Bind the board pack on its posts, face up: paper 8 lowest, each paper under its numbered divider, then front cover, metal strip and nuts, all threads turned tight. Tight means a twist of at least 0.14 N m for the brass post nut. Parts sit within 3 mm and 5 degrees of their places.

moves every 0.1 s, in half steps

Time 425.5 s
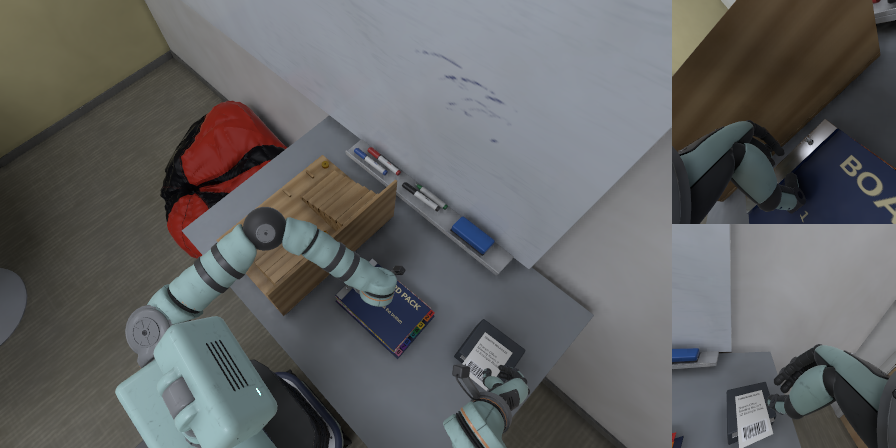C563 R563708274495587550600500509013t512526604i518552605m503552605e541690178 L495765340505600501573497431017t513481590i514441592m505463557e448684340

L497496500m500500505
L497488500
L496478499
L497460497m500500501
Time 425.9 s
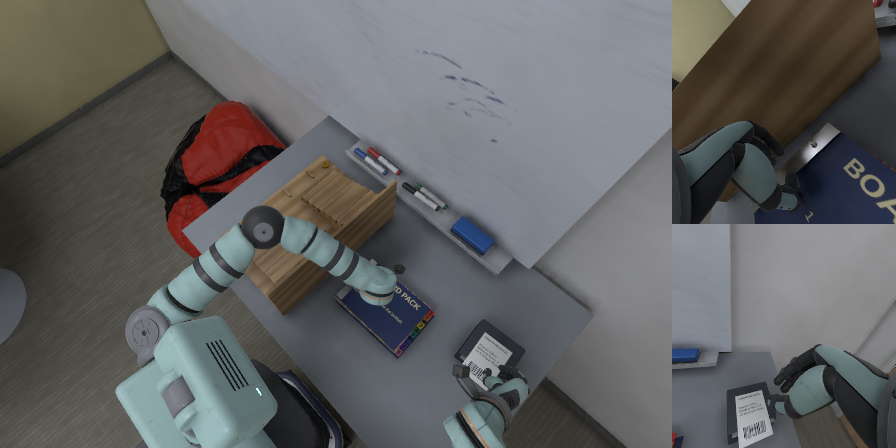C563 R563708274495587550600500509013t512526604i518552605m503552605e541690178 L494762340505600501573497431017t514481590i514440592m505463562e448682340

L497446500
L497444500
L497454500
L497472500
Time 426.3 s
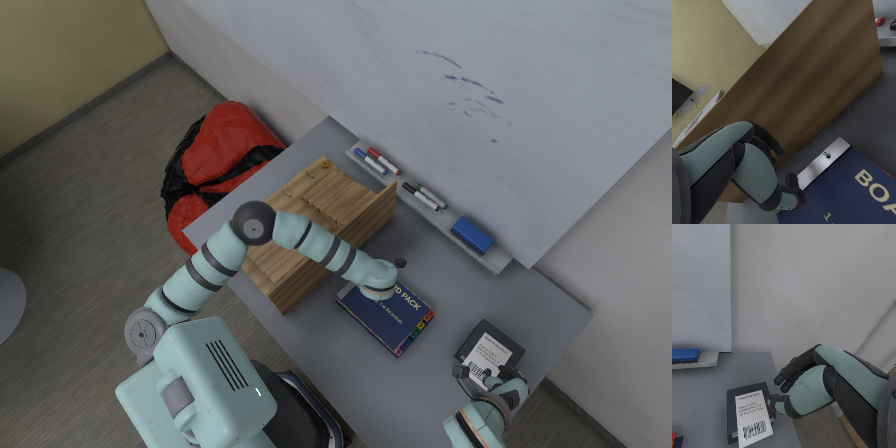C563 R562708274495587550600500509013t512526604i518552605m503552605e541690178 L495752340505600501573497431017t514481590i514440592m505463562e445675339

hold
hold
hold
Lt500500501i500499502m500500501
Lt501504507i500493508m499500510
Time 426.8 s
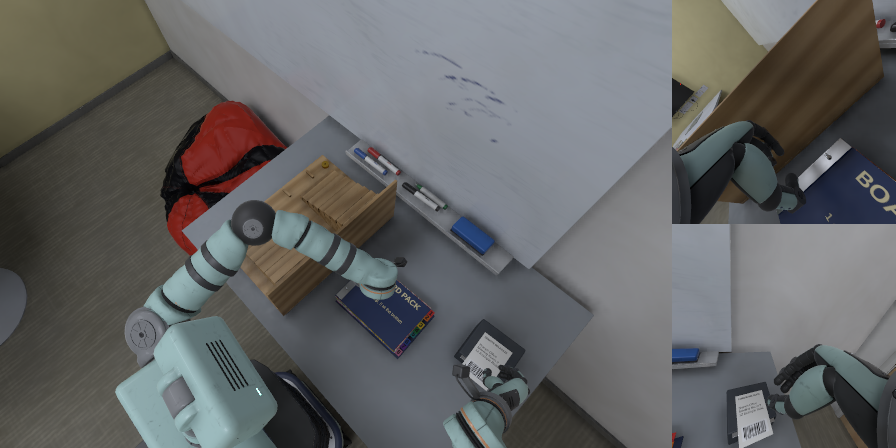C563 R563708274495587550600500509013t512526604i518552605m503552605e541690178 L495752340505600501573497431018t514482591i514439593m505463563e445674338

Lt501515513i501482513m499488530
Lt499524512i504476510m499469539
Lt499524506i506480504m501451531
Lt499515500i504492500m501463514
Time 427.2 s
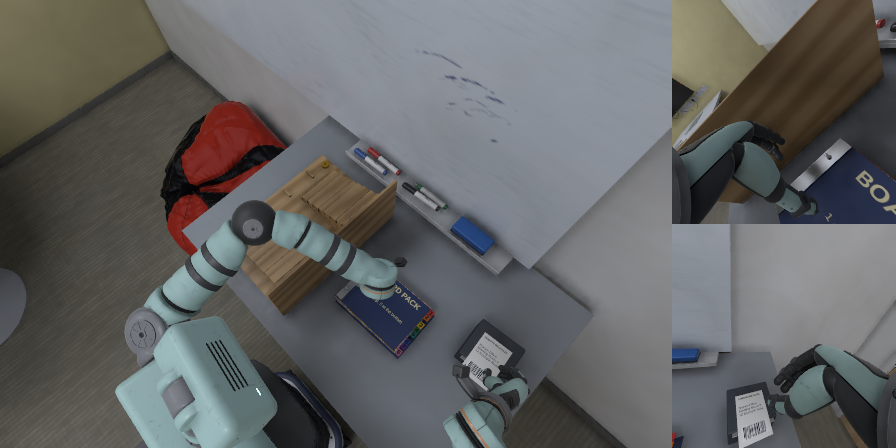C563 R563708274495587550600500509013t512526604i518552605m503552605e541690178 L495752340505600501573497431073t514506604i518413605m504427605e445674338

Lt499507499i503496499m501477502
Lm501489499
hold
hold
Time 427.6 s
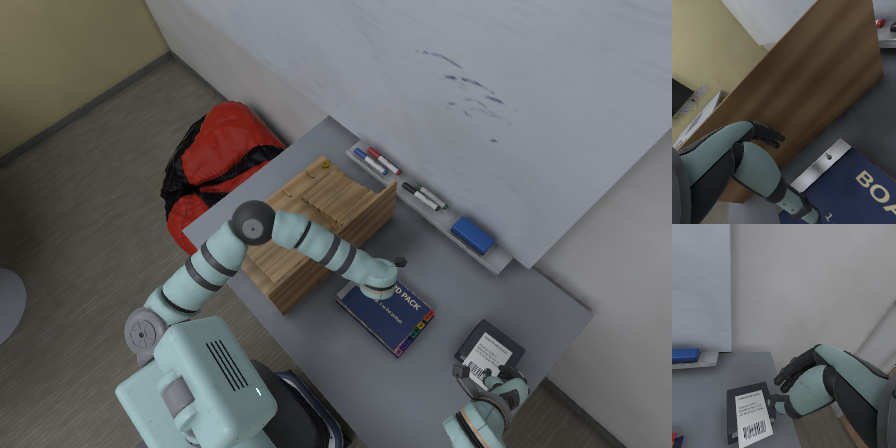C563 R563708274495587550600500509013t512526604i518552605m503552605e541690178 L495752340505600501573497431080t513510603i520411604m506411605e445674338

hold
L497476500t500495501i500509501m500507500
L497452500t500489501i500515501m500513500
L496424499t500486501i500515501m500513501
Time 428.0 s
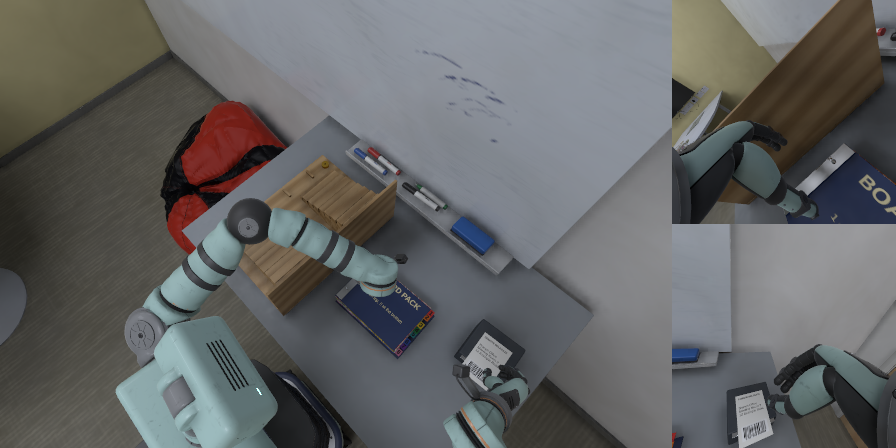C563 R563708274495587550600500509013t512526604i518552605m503552605e541690178 L495747340505600501573497431074t513505604i520419605m506417605e444671338

L496406499t500487500i500512500m500513500
L496396499t500489500i500512500m500512500
L497394500t500488500i500505500m500512500
L497396500t500495500i500505500m500505500
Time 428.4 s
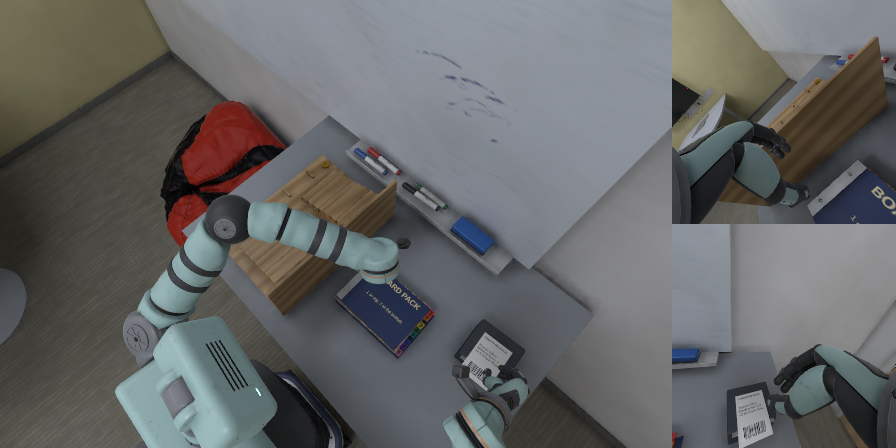C563 R562708274495587550600500509013t512526604i518552605m503552605e541690178 L494722340505600501573497431042t513489605i520434605m506435605e439658332

L497400500t500496500i500503500m500504500
L497420497t500497500
L497444497m500503500
L497470500t500499500m500501500
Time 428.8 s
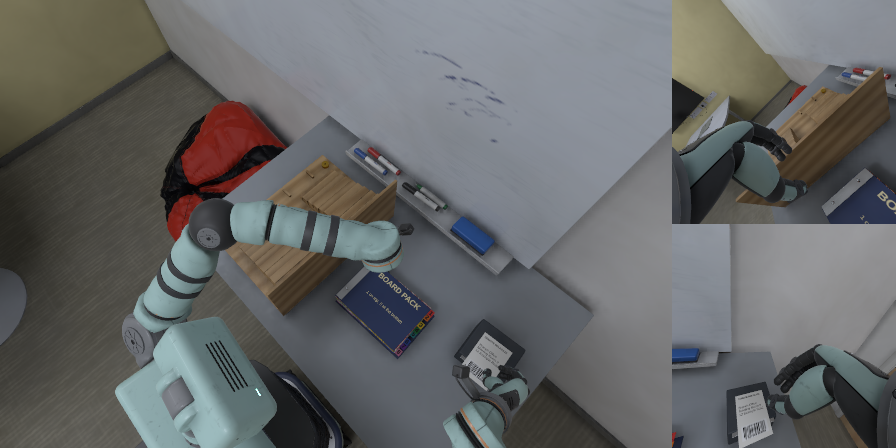C563 R562708274495587550600500509013t512526604i518552605m503552605e541691178 L494708340505600501573497431036t513486605i520436605m506437605e436650326

Lt500498500i500502500m500501500
Lt500499500i500501500m500499500
hold
L497498500500502500500i500499500
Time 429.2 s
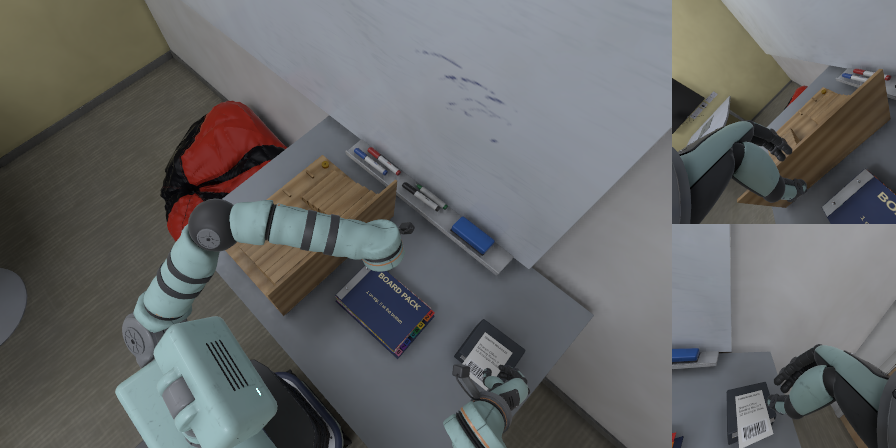C563 R563708274495587550600500509013t512526604i518552605m503552605e541691178 L495707340505600501573497431035t513485605i520438605m506437605e436650325

L504500511496508499500
L521506537487524494500e501526535
L539514577476548487500e496546565
L546522623473568482500e485566587
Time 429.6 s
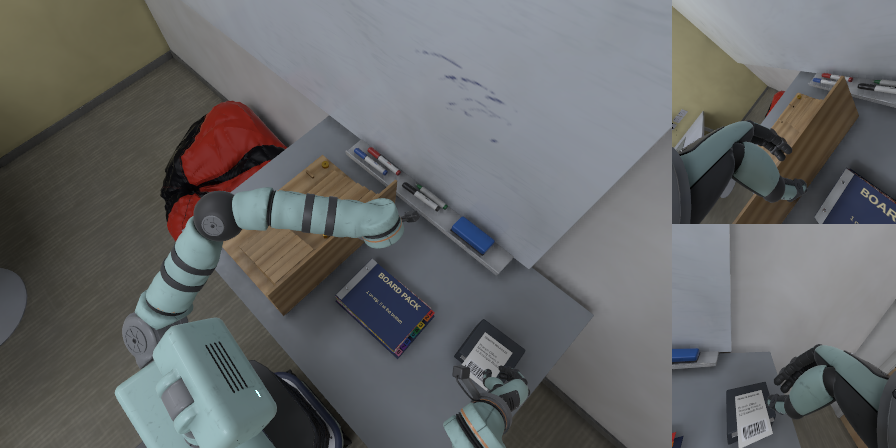C563 R563708274495587550600500509013t512526604i518552605m503552605e541690178 L502709351509599487551484416035t513485605i520437605m506437605e435655333

L536530675480578477500e473584601
L505536722494578476500e456596602
Re502500504 L453544754513572479500e438602598
L401554765529562488500e425602586
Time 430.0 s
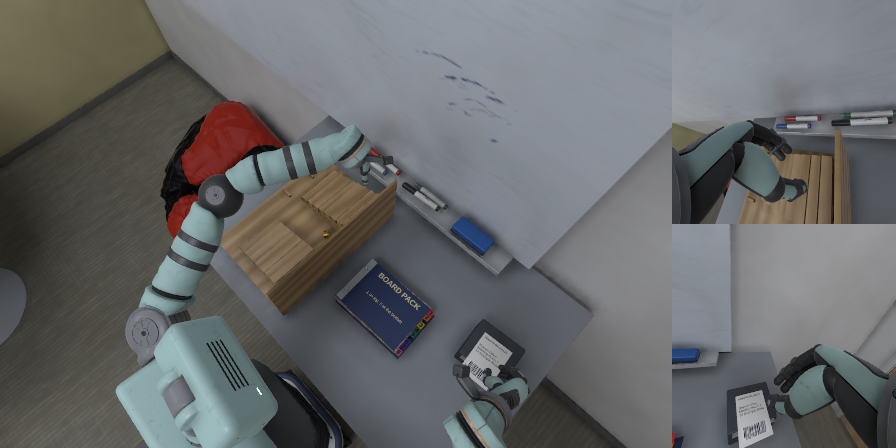C563 R563708274495587550600501509013t512526604i518552605m503552605e541690177 L502717394511597478502477403035t513485605i520437605m506437605e426674354

L362554746538546499500e424590566
L348546701539532510500e435572544
L366534641533520513500e448552529
L417518576521510510500e471532512
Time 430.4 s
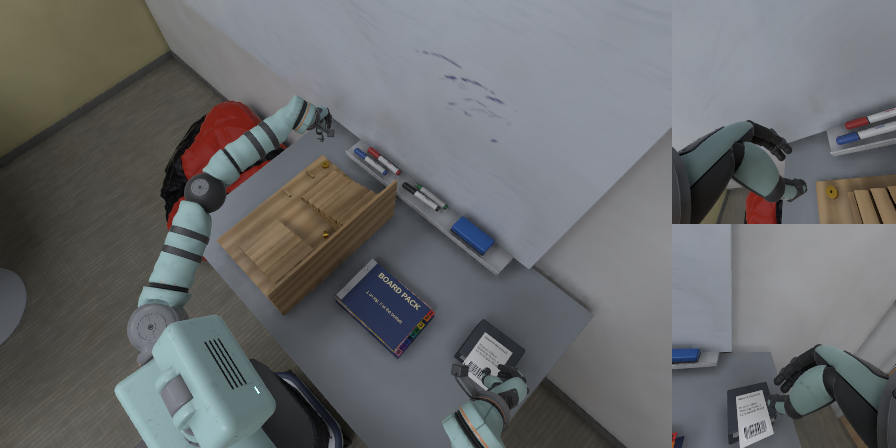C563 R562708274495587550600500509013t512526604i518552605m503552605e540690177 L470728441502600502475502403035t513485605i520437605m506437605e410689365

L465504528
L492498503504500501500
hold
L498498496
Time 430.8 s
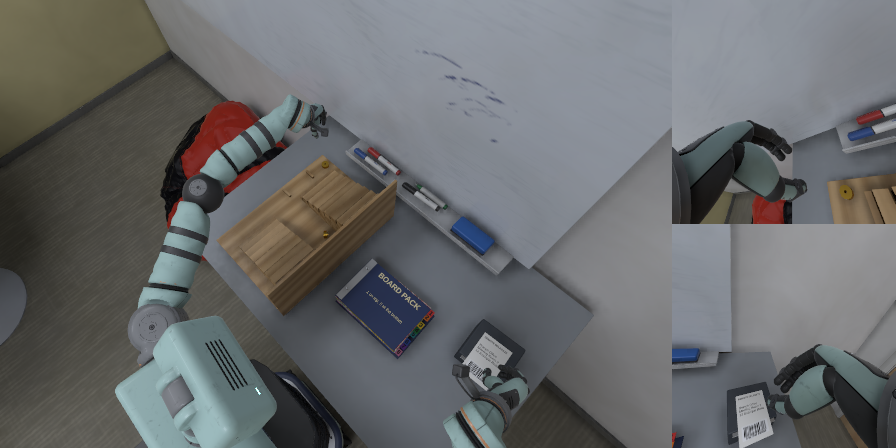C563 R562708274495587550600500509013t512526604i518552605m503552605e541690177 L468729443501600504474504404035t513485605i520437605m506437605e408690366

L497502497
L497518497
L498538496
L497562497
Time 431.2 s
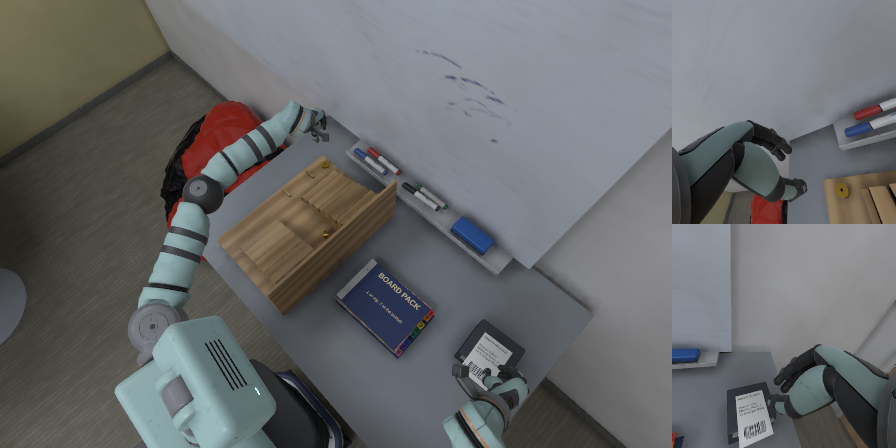C563 R562708274495587550600500509013t512526604i518552605m503552605e541690177 L468733443501600504474504404035t513485605i520437605m506437605e408692366

L497580497
L497588497
L498582496
L498564496
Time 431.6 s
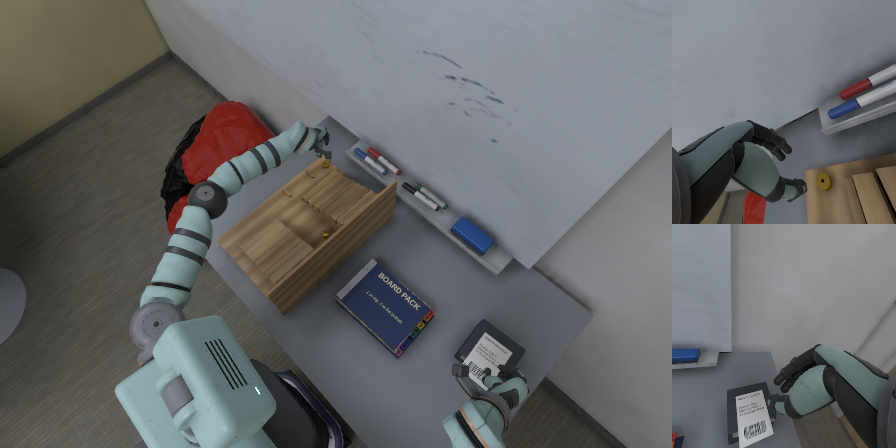C563 R562708274495587550600500509013t512526604i518552605m503552605e541690177 L468754443501600504474504404035t513485605i520437605m506437605e407701367

L497544497
L497520497
hold
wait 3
L498496496
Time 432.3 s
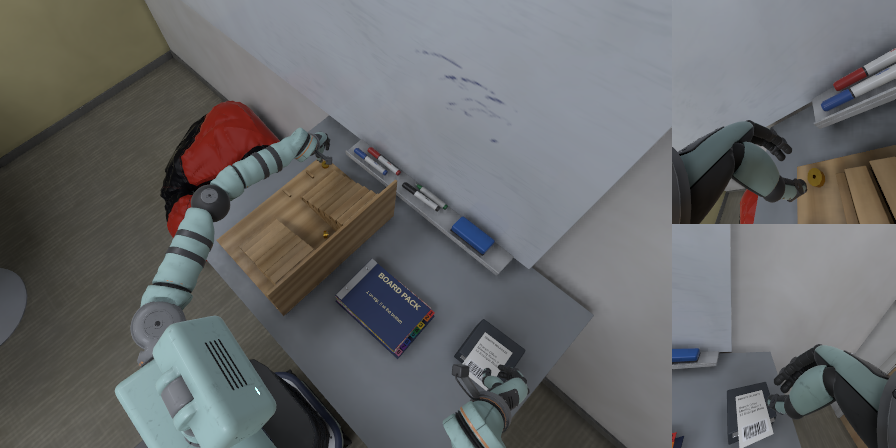C563 R562708274495587550600500509013t512526604i518552605m503552605e541690177 L468759443501600504474504404035t513485605i520437605m506437605e407704367

L500494494
L500494494
hold
hold
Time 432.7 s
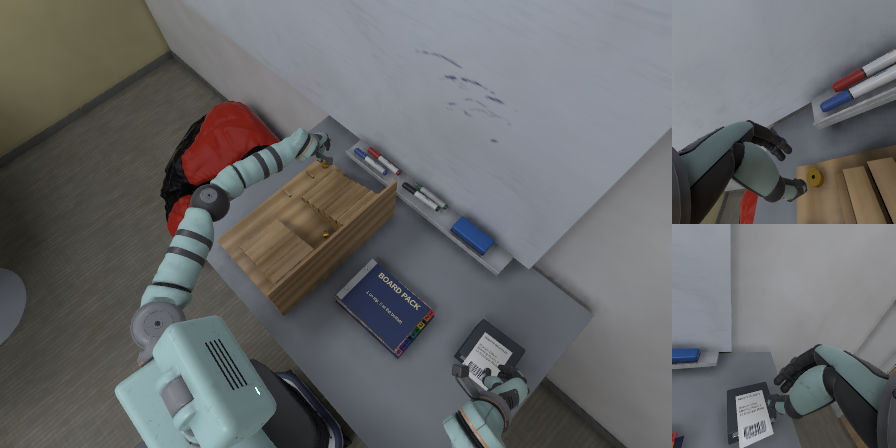C563 R562708274495587550600500509013t512526604i518552605m503552605e541690177 L468758442501600504474504404035t513485605i520437605m506437605e407704367

L497510497
L497524497
L497536500
L497544500
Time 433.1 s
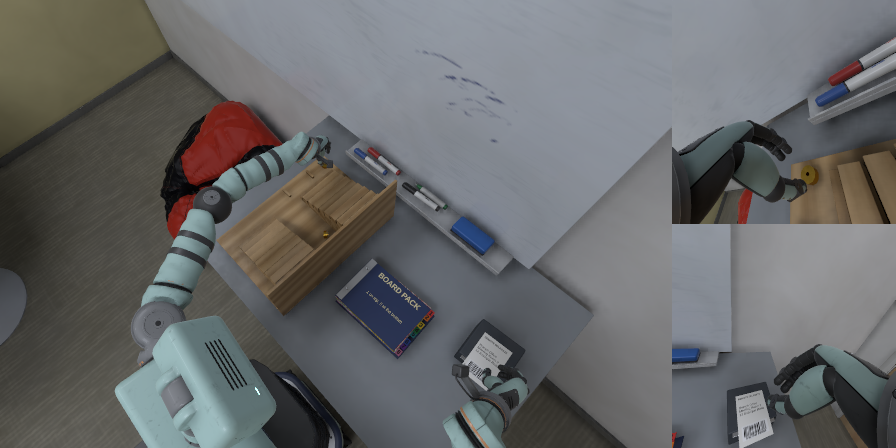C563 R562708274495587550600500509013t512526604i518552605m503552605e541690177 L468764443501600504474504404035t513485605i520437605m506437605e408707367

L497540500
L498534499
L497524497
L497516497
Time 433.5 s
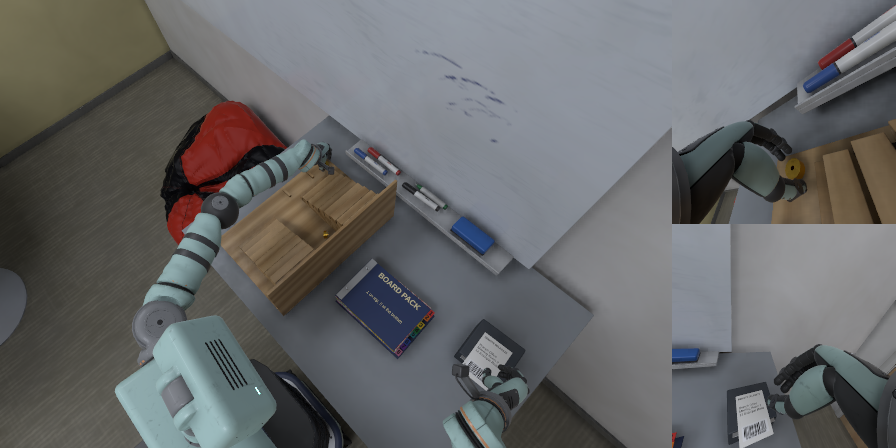C563 R562708274495587550600500509013t512526604i518552605m503552605e541690177 L468772443501600504474504404035t513485605i520437605m506437605e411712366

L497506497
hold
hold
Lt500494500i500506500m500506500
Lt500488500i500511500m500511500
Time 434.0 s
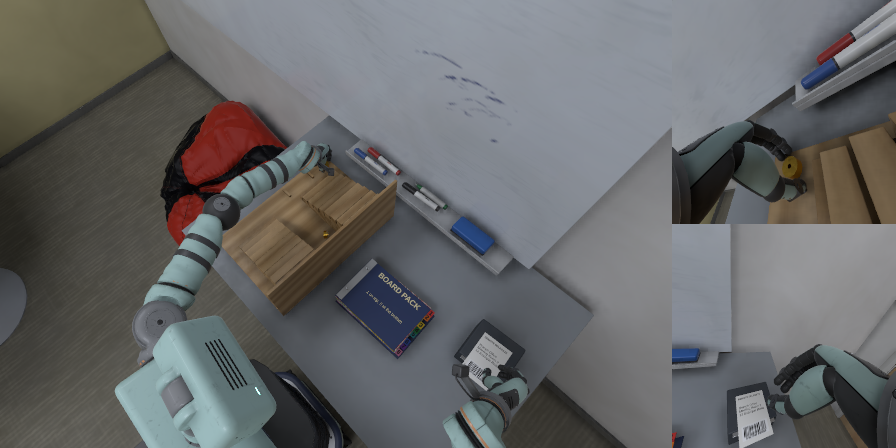C563 R562708274495587550600500509013t512526604i518552605m503552605e541690177 L468774443501600504474504404035t513484605i520437605m506437605e411713366

Lt500496500i500502500m500502500
Lt500491498i500504499m500504499
Lt501487496i499506498m499505498
Lt501486496i499508498m499508498
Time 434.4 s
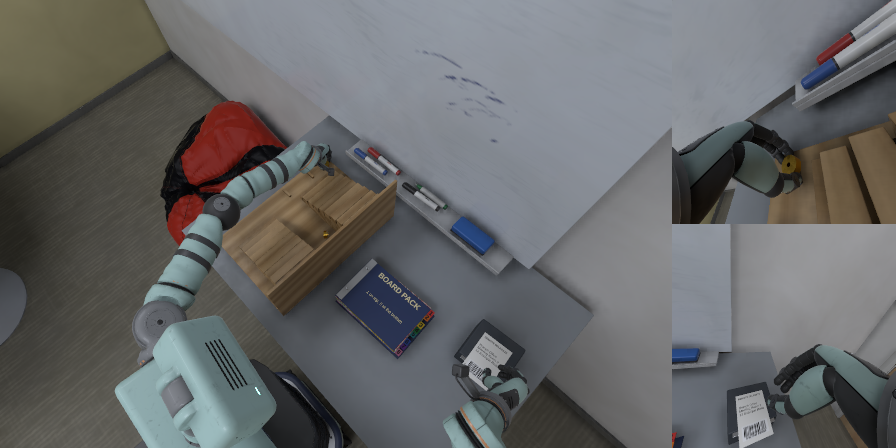C563 R562708274495587550600500509013t512526604i518552605m503552605e541690177 L468774443501600504474504404019t513475604i520443605m505444605e411713366

Li499508498
Lm500506498
hold
hold
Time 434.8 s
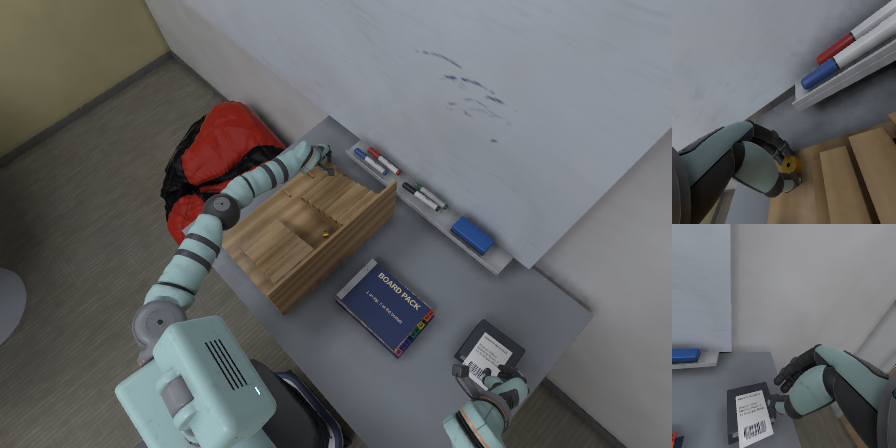C563 R562708274495587550600500509013t512526604i518552605m503552605e541690177 L468774443501600504474504404018t513475604i520444605m505445605e411713366

hold
hold
L498488496
L497476495
L497458495
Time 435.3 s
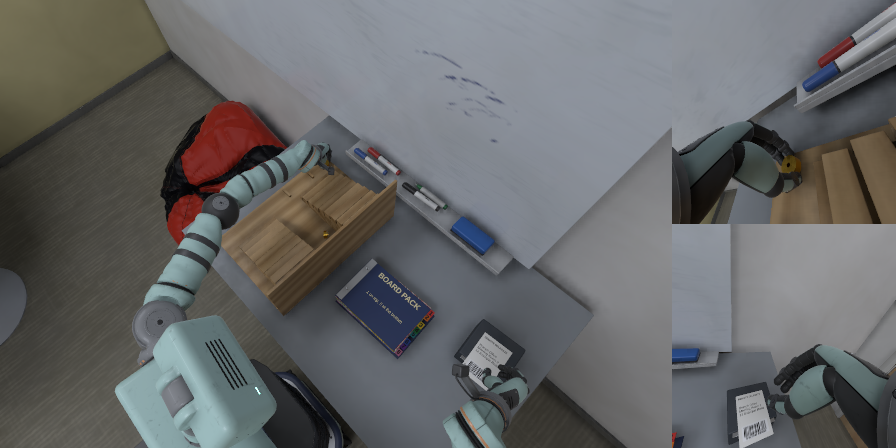C563 R562708274495587550600500509013t512526604i518552605m503552605e541690177 L468772443501600504474504404018t513475604i520444605m505445605e410712366

L497440495
L497422495
L497408497
L497398497
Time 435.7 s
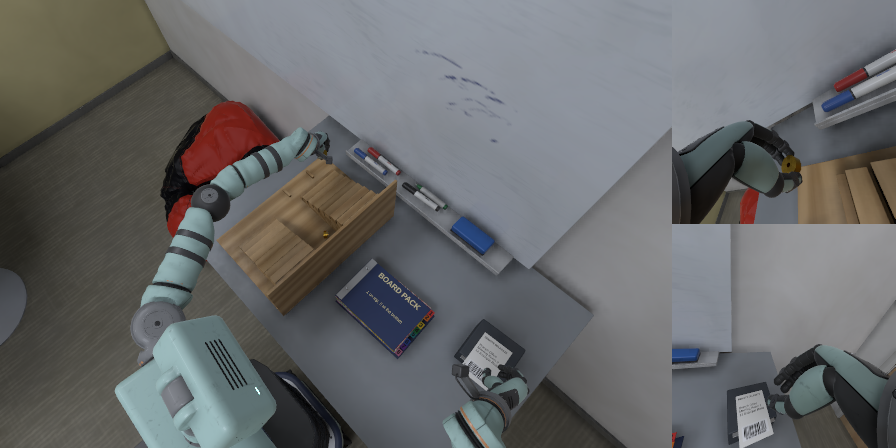C563 R562708274495587550600500509013t512526604i518552605m503552605e541690177 L468756443501600504474505404018t513475604i520444605m505445605e407703367

L498394496
L498392496
L498390496
L497390497
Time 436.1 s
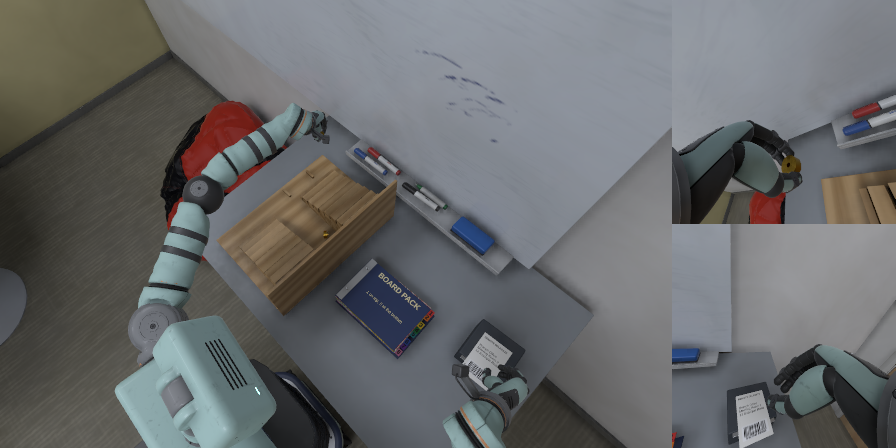C563 R562708274495587550600500509013t512526604i518552605m503552605e541690177 L468736443501600504474504404018t513475604i520444605m505445605e408692366

L497396497
L498416496
L498442496
L497470497
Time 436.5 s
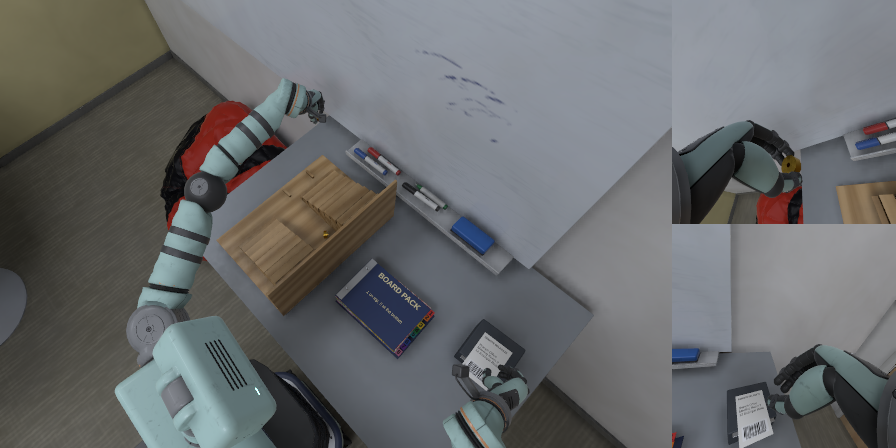C563 R562708274495587550600500509013t512526604i518552605m503552605e541690177 L468714443501600504474504404018t513475604i520444605m505445605e413684363

hold
hold
hold
L497496495
hold
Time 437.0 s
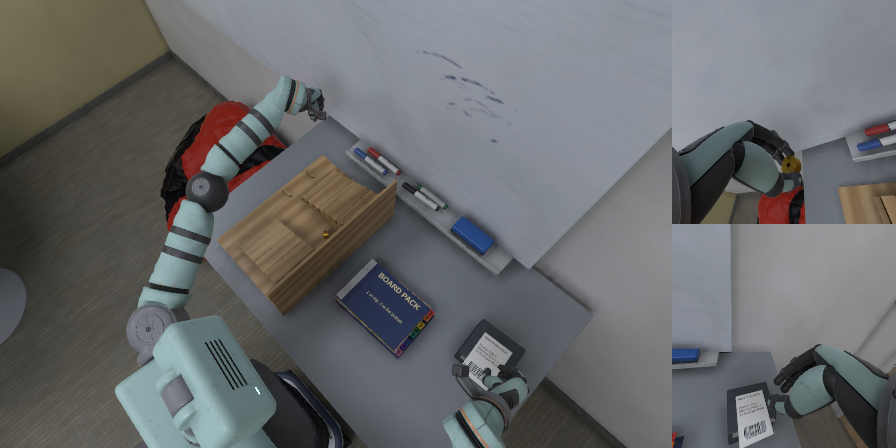C563 R562708274495587550600500509013t512526604i518552605m503552605e541690177 L468713443501600504474504404018t513475604i520444605m505445605e414684363

L502498491500498500500
L510498485500496500500
L520498475500492500500
L529498464500488500500
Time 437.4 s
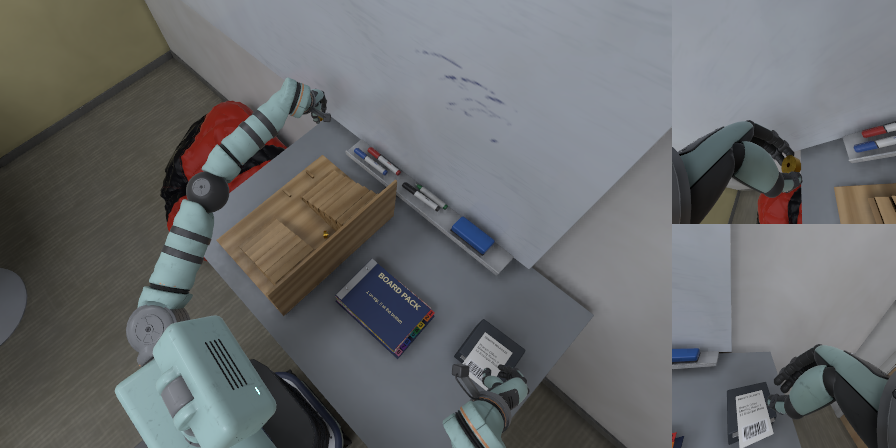C563 R562708274495587550600500509013t512526604i518552605m503552605e541690177 L471714440501600504477504403018t513475604i520444605m505445605e414683362

L541498453500482500500
L553498437500476500500
L565498416500468500500
L576500391500454500500
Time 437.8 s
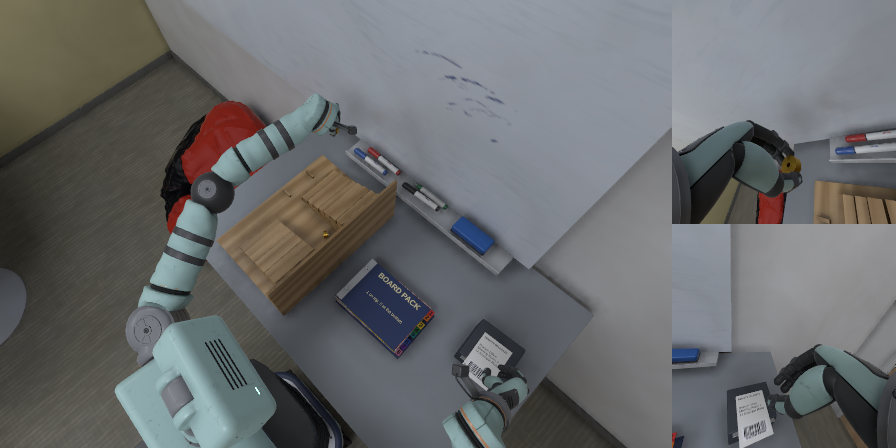C563 R562708274495587550600500509013t512526604i518552605m503552605e541690177 L483714427500600504496504400018t513475604i520444605m505445605e420680359

L577498376500442500500e597476438
L568498371500436500500e610484423
L554496369499434502500e609500412
L538500371499430502500
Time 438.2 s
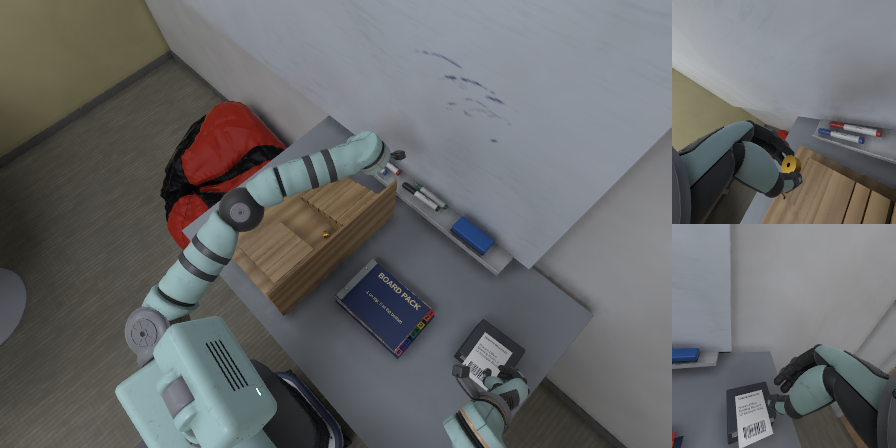C563 R563708274495587550600500509013t512526604i518552605m503552605e541690177 L498715400498600504542505409018t513475604i520444605m505445605e440675344

L525498381500430500500
L512500389498436499500
L507502386498440496500
L491504404498446499500e538526454
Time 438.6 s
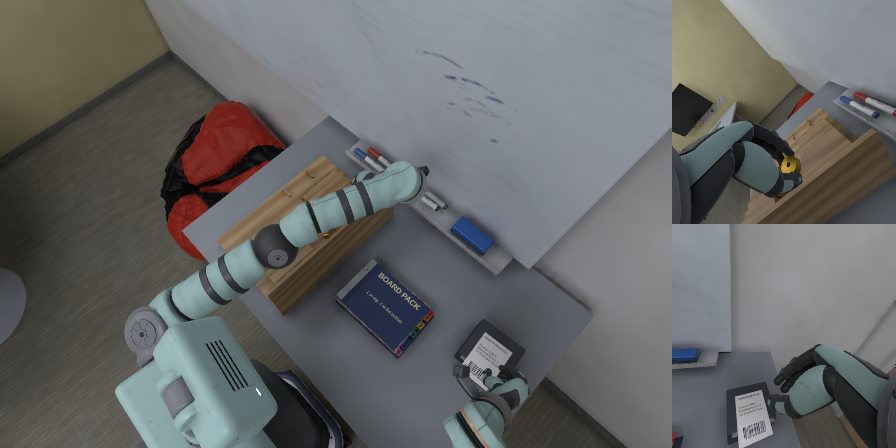C563 R563708274495587550600500509013t512526604i518552605m503552605e541690177 L504715375497600504580504441018t513475604i520444605m505445605e456682327

L480504426497452500500e517506472
L475506422497448497500
L465508403497438497500
L454502388497428500500
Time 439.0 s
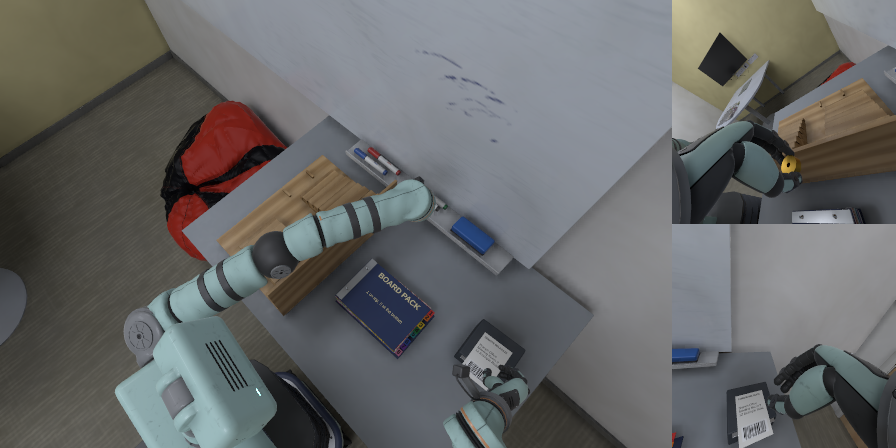C563 R563708274495587550600500509013t512526604i518552605m503552605e541690177 L501716357497600503598503479018t513475604i520444605m505445605e456674322

L452498397495432503500
L458498426495452503500
L465500448496468502500e463486548
L466498454496472499500t500488496
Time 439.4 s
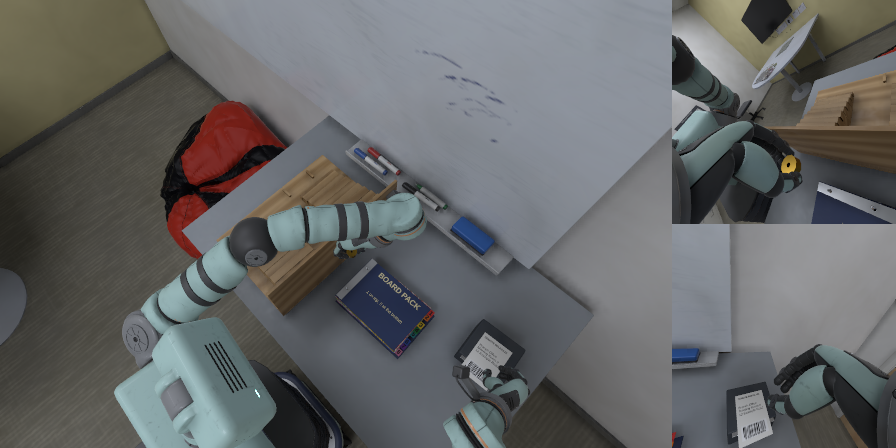C563 R563708274495587550600500509013t512526604i518552605m503552605e541690177 L493716339495600501598505518018t513475604i520444605m505445605e448664326

L464494456497472497500
L462492456497474497500
L462492456496476499500
L463492460497478500500e469510539
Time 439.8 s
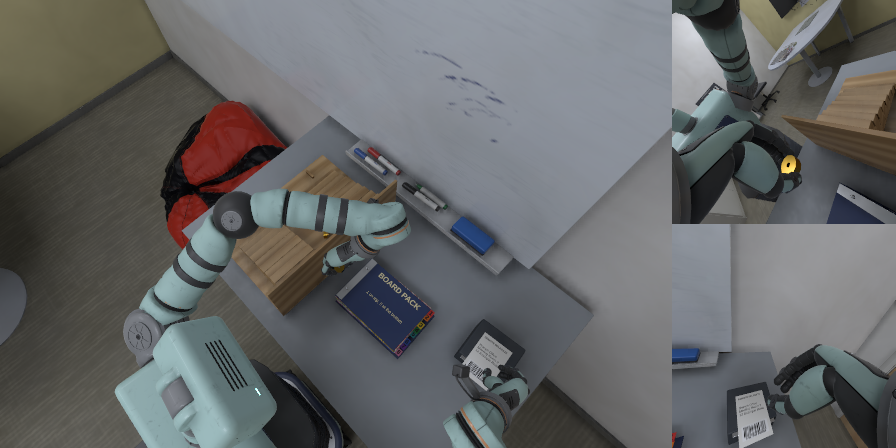C563 R562708274495587550600500509013t512526604i518552605m503552605e541690177 L486715330496600500593504537018t512475604i520444605m505445605e438665339

L465492464497480500500e471510533
L467490468496480499500e474514533
L468490472496482499500e473510527
L470490474497486500500e477510523
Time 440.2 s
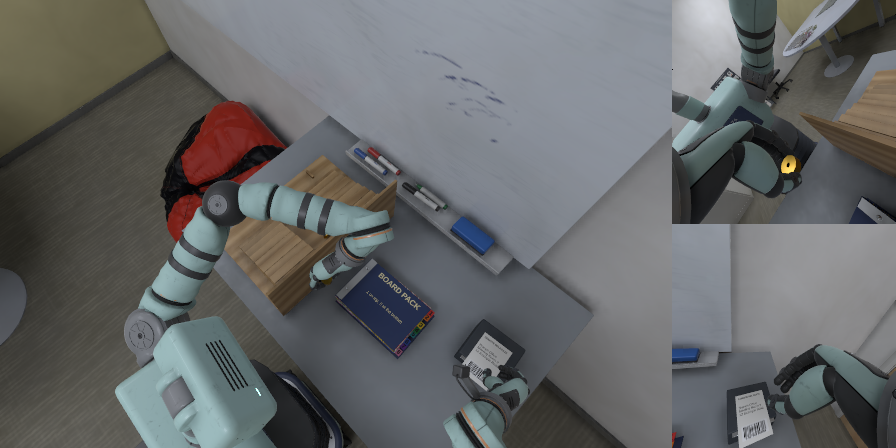C563 R563708274495587550600501509013t512526604i518552605m503552605e541690177 L479714322496600498587504550018t512475604i520444605m505445605e432666346

L474490478498488499500
L479492482498490499500
L484494488498492499500
L490496494
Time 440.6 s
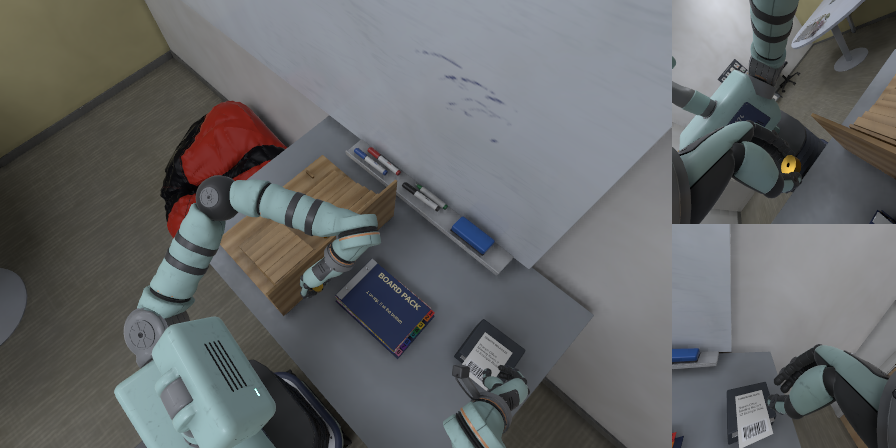C563 R562708274495587550600500509013t512526604i518552605m503552605e541690177 L475713319496600498583504556018t512475604i520444605m505445605e428668349

L494496498
L497496500499500502500
hold
hold
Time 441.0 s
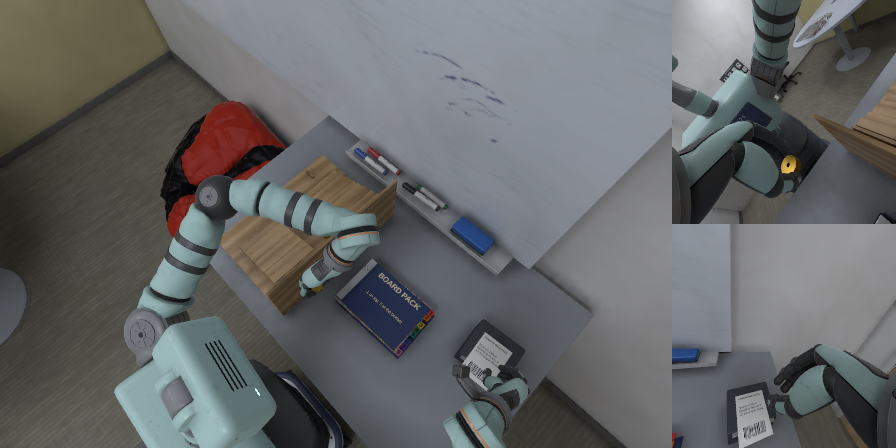C563 R563708274495587550600500509013t512526604i518552605m503552605e541690177 L474712318496600497582505557018t512475604i520444605m505445605e428668350

L496498499
L497500500
L505514507
L512534516
L523560525
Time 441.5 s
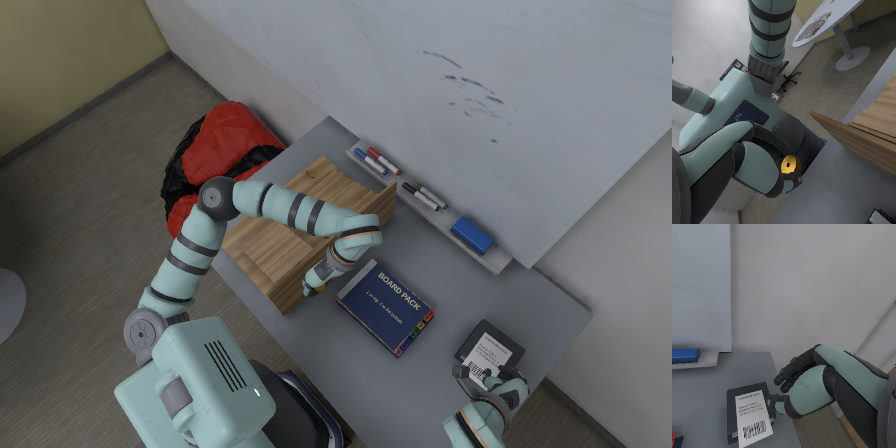C563 R562708274495587550600500509013t512526604i518552605m503552605e541690177 L476716320496600497582505557018t512475604i520444605m505445605e429670350

L530582532
L532594536
L531596535
L527590529
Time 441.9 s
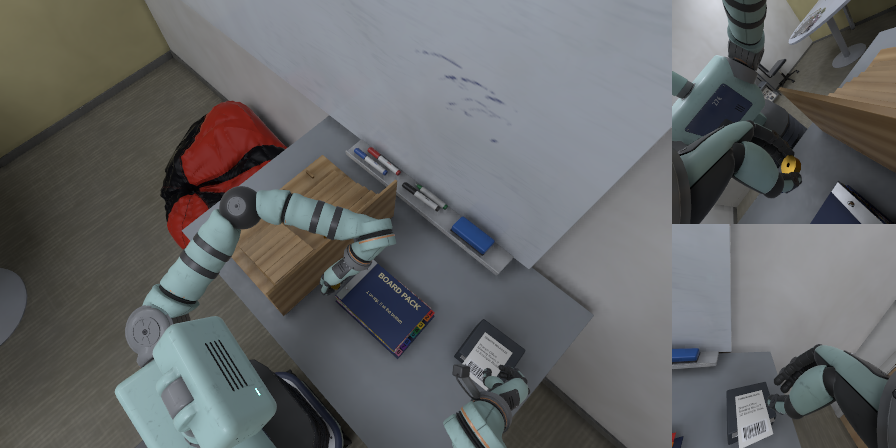C563 R563708274495587550600500509013t512526604i518552605m503552605e541690177 L483734327495600497582506557018t512475604i520444605m505445605e436682350

L523584525
L517564520
L509540511
L503518505
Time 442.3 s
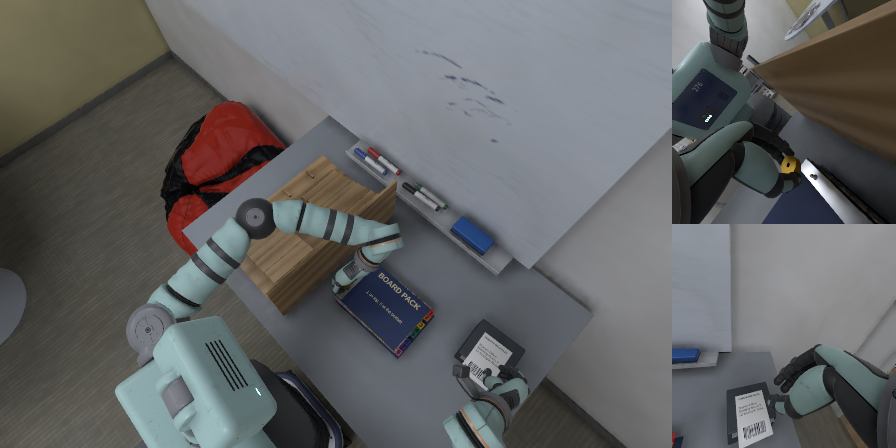C563 R563708274495587550600500509013t512526604i518552605m503552605e541690177 L488752332496600497582505557018t512475604i520444605m505445605e441691349

L499504502
hold
hold
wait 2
L494498500
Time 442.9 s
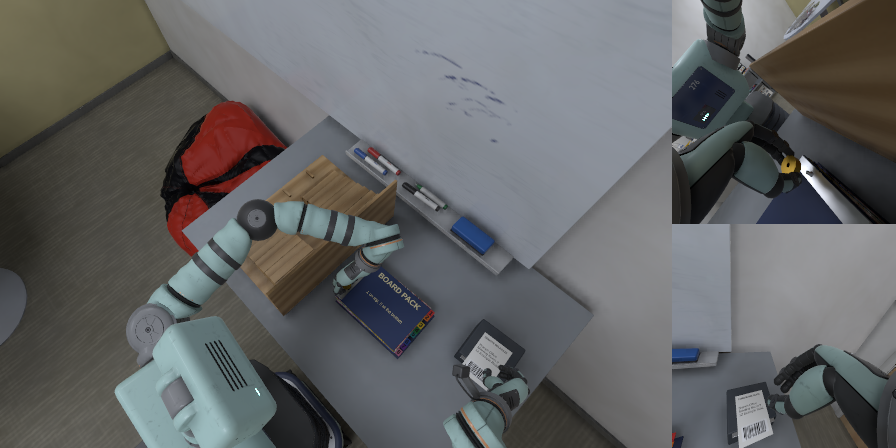C563 R563708274495587550600500509013t512526604i518552605m503552605e541690177 L489753332496600497582505557018t512475604i520444605m505445605e442691349

hold
hold
L497496500
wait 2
L497502500
L496506502
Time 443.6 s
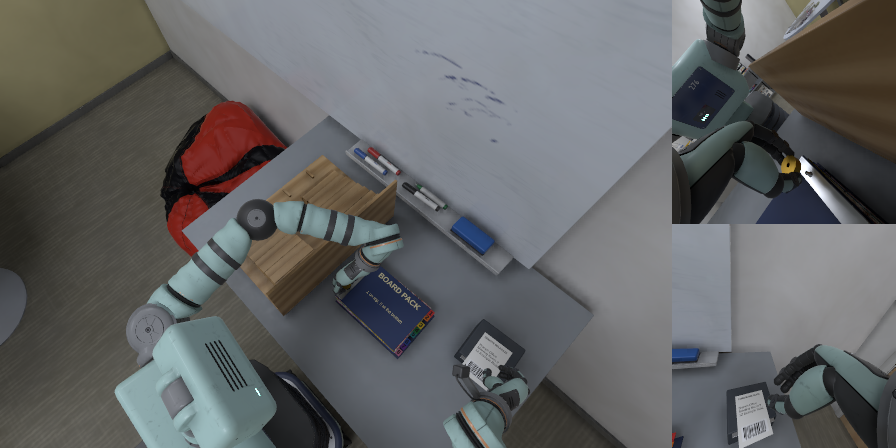C563 R563708274495587550600500509013t512526604i518552605m503552605e541690177 L489753333496600497582505557018t512475604i520444605m505445605e442691349

L496512502
L496516502
L496514502
L496508502
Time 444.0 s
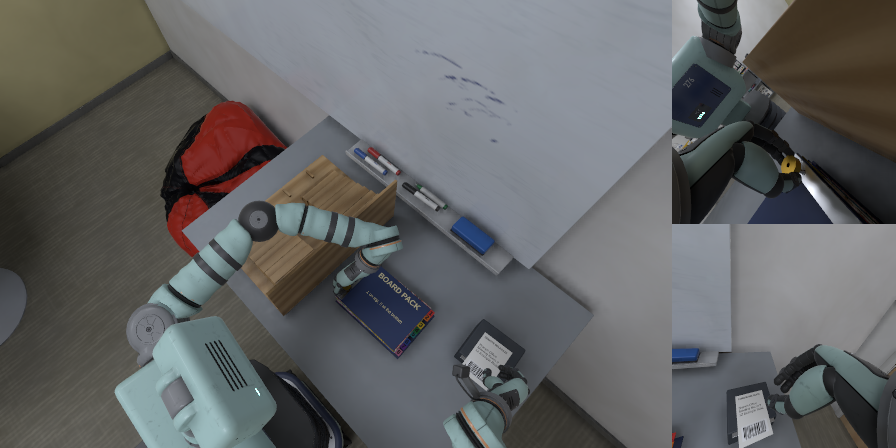C563 R563708274495587550600500509013t512526604i518552605m503552605e541690177 L488756333496600497582505557018t512475604i520444605m505445605e442694349

L497504500
L497504500t501489497i498508498m501506497
L497502500
L497502500
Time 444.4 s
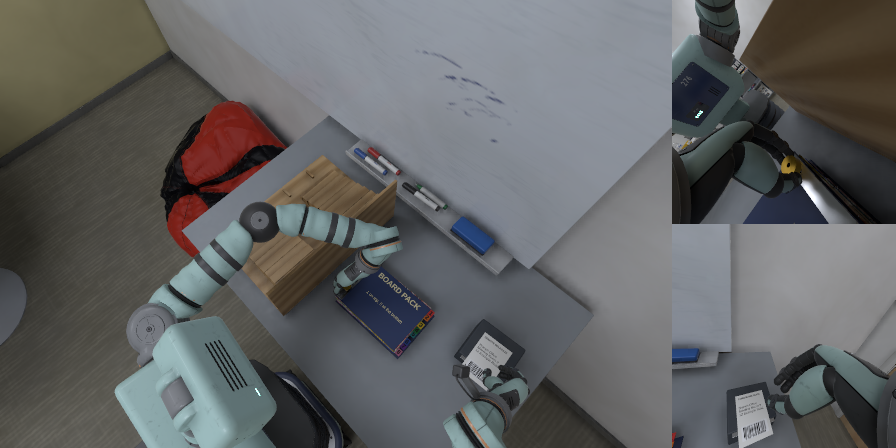C563 R563708274495587550600500509013t512526604i518552605m503552605e541690177 L488758333496600497582505557018t512475604i520445605m506445605e442694349

L496500499
hold
L496498499
L495498496t501489497i499506498m499503499
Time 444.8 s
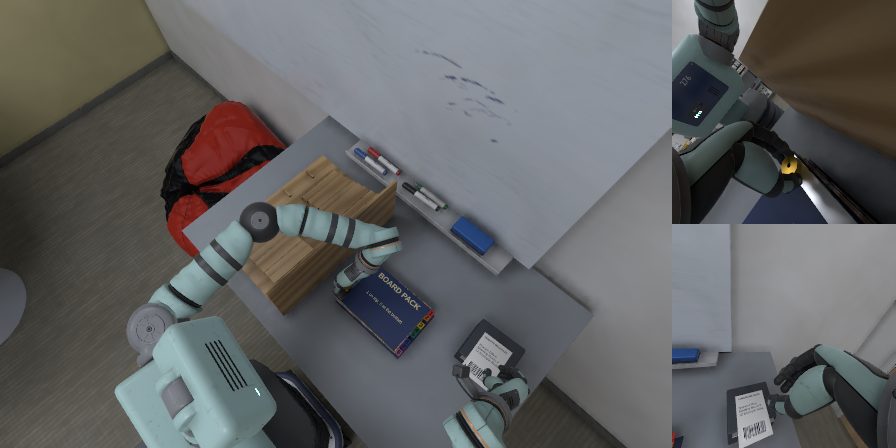C563 R563708274495587550600500509013t512526604i518552605m503552605e541690177 L488758333496600497582505557018t512476604i519445605m506446604e442695349

L497498497t501491498i500504499m499502499
L498500499
L500498500t501492498m500503499
L499498502i499505499
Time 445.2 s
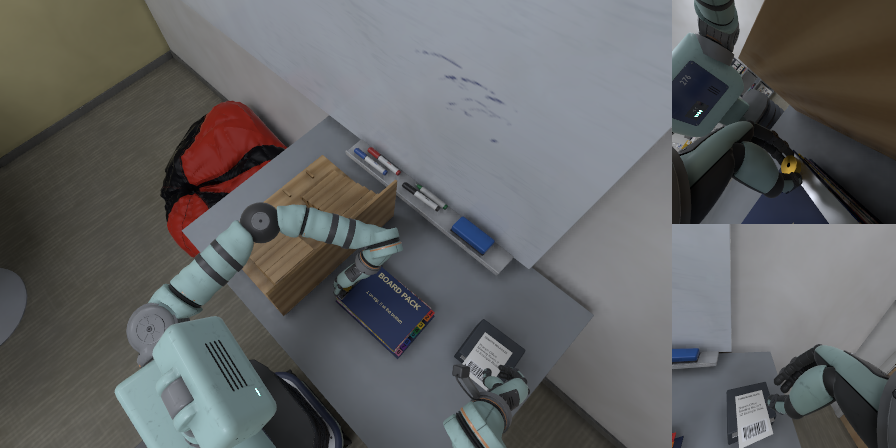C563 R563708274495587550600500509013t512526604i518552605m503552605e541690177 L489759333496600497582505557019t512476604i520444605m505445604e442695349

L496500502
L494500500t501490497i499507498m500505498
L496500499
Lt501489497
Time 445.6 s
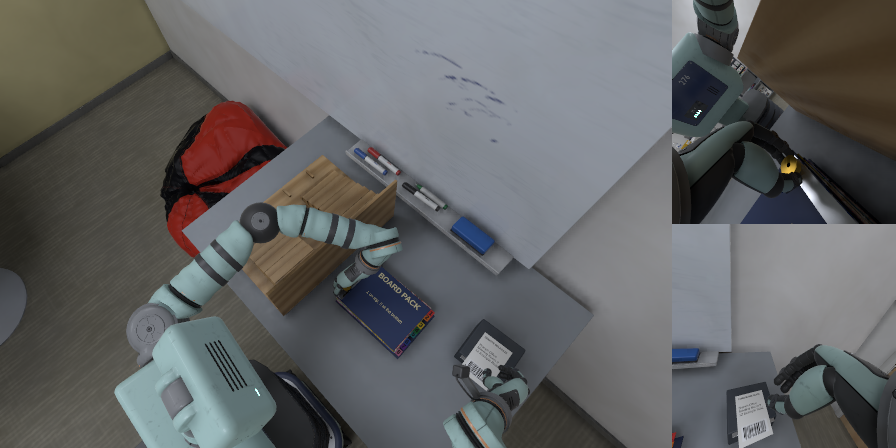C563 R563708274495587550600500509013t512526604i518552605m503552605e541690177 L488759333496600497582505557018t512476604i520444605m505445604e442695349

Li499507498m500505499
hold
R496498502500498500500t500503500i500498500m500497500 Lt501488497
R485508511500488500500t500505500i500495500m500495500 L497500500
